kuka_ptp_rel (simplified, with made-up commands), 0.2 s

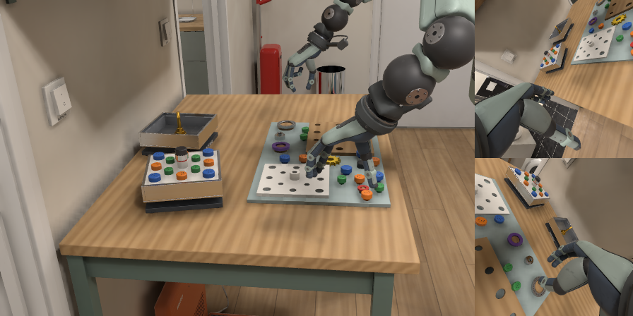R joints 139 55 36 112 40 1 -54, 519 -276 155, 0 0 -100, 96 28 0, 29, tips 13 19 104, 20 60 105, 5 60 105, -9 34 56. L joints 143 0 -59 124 -68 -7 -49, 414 338 183, 1 0 -100, -90 44 -1, 81, tips 13 10 103, 18 -89 104, 3 -89 105, -11 -90 102. Torso joints 735. Base. Camera 439 1123 563, 17 -90 -40, -98 -16 -5

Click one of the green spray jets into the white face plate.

R: PTP_REL {A1 -2.85, A2 1.03, A3 -1.44, A4 0.41, A5 -2.93, A6 2.76, A7 -1.74}
R: GRIP(29.2)
